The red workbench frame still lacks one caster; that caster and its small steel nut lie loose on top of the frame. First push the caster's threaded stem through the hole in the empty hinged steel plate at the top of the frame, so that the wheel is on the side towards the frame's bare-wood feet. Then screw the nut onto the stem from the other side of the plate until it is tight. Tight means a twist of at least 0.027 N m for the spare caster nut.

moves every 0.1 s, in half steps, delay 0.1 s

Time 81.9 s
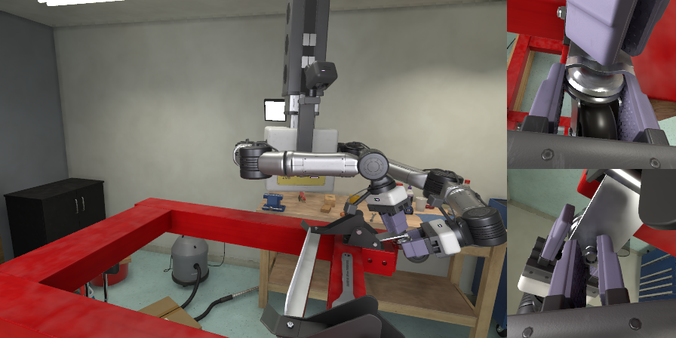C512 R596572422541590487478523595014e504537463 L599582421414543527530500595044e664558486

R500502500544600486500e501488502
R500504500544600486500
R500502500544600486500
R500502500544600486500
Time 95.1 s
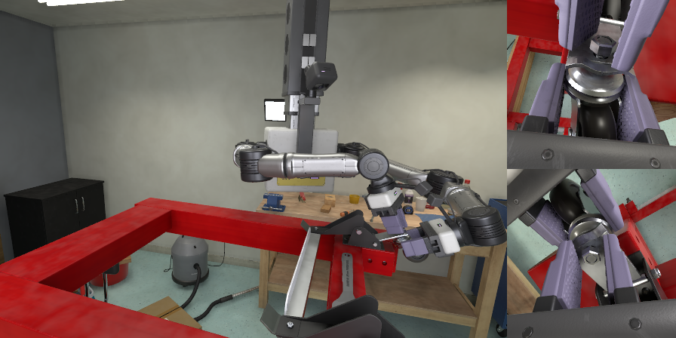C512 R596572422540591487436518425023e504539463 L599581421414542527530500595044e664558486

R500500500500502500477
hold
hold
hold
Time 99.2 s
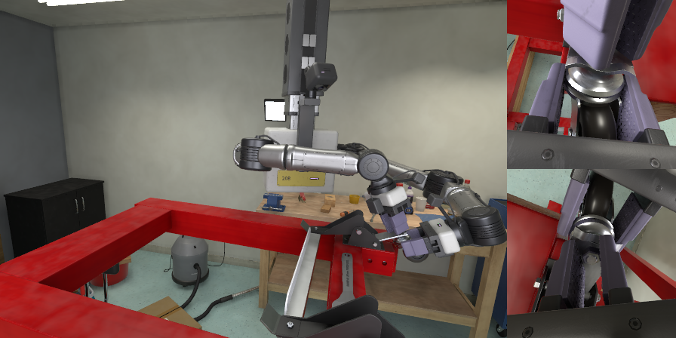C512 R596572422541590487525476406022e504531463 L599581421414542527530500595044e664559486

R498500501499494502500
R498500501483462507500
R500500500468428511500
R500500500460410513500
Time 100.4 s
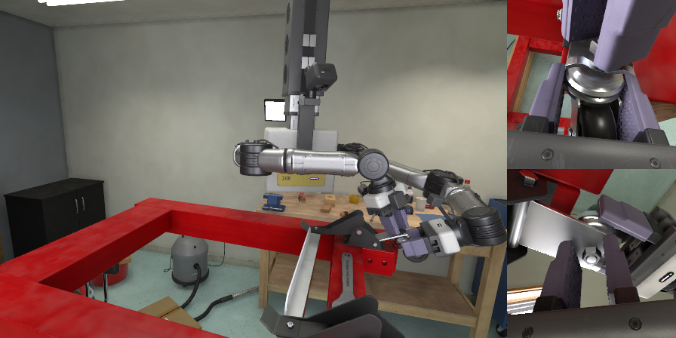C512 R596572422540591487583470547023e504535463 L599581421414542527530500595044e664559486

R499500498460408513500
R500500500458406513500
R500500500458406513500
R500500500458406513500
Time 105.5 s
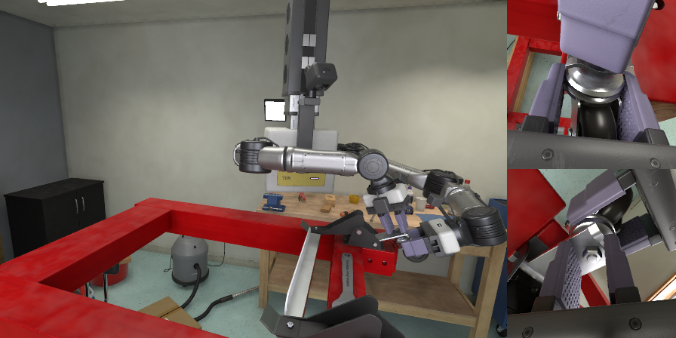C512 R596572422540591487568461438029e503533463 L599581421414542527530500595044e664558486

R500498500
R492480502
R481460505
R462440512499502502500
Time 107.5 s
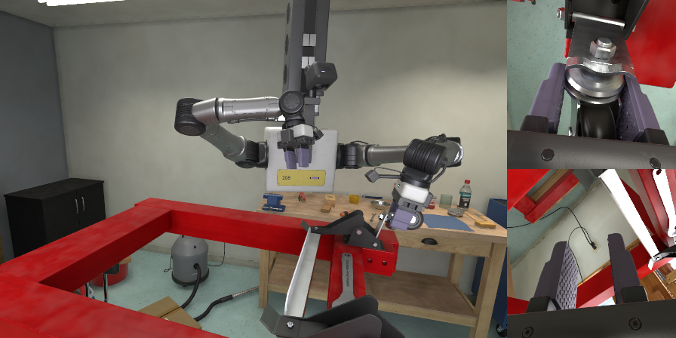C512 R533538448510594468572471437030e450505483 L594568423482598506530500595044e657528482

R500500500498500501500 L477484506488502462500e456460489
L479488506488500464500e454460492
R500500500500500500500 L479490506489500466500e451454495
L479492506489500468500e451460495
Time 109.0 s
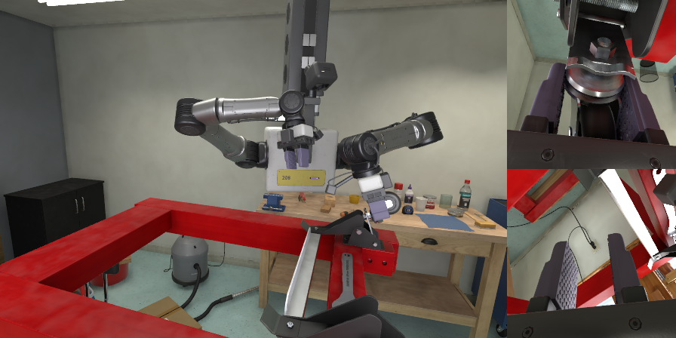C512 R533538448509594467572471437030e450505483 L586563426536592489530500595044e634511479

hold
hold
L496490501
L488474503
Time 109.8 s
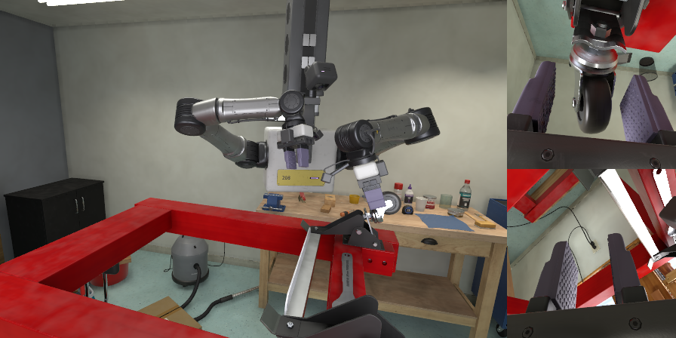C512 R533538449509594468572471437030e450505483 L581554427536592489530500595060e631507480

L502424514486500504500
L519438516483500507500
L526452514483500507500
L523466510485500504500
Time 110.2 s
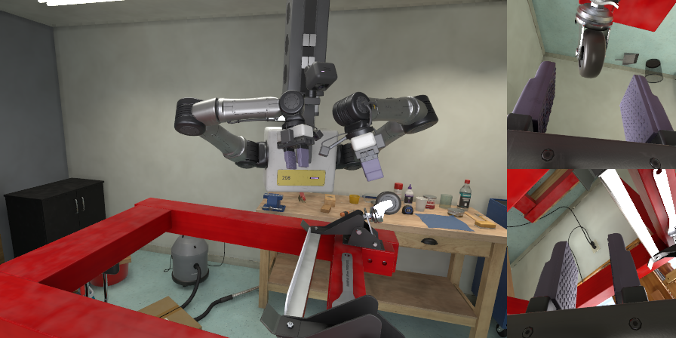C512 R533538448509594468572471437030e450505483 L581538430534592480530509595060e633498485

L514478507490500503500
L507490502
hold
hold
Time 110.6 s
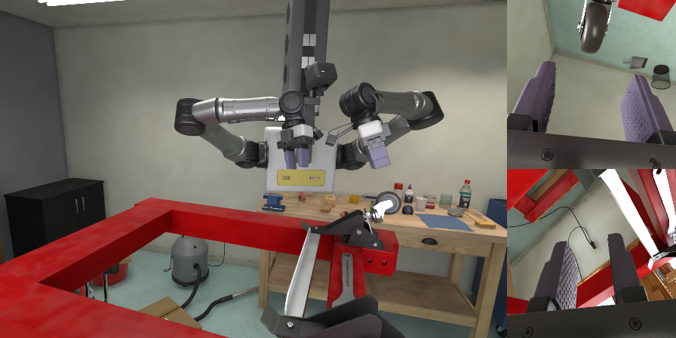C512 R533538448509594468572471437030e450505483 L585532431531591473530517594060e639495488

hold
hold
hold
hold
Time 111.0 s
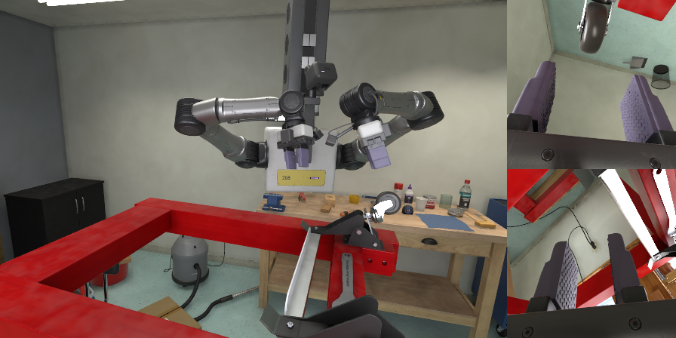C512 R533538448509594468572471437030e450505483 L585533431531591473530517594060e638495488

hold
hold
hold
hold
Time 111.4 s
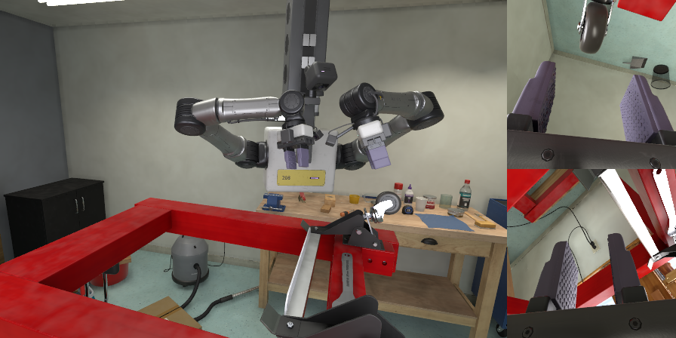C512 R533538449509594468572471437030e450505483 L585533431531591474530517594060e638495488

done
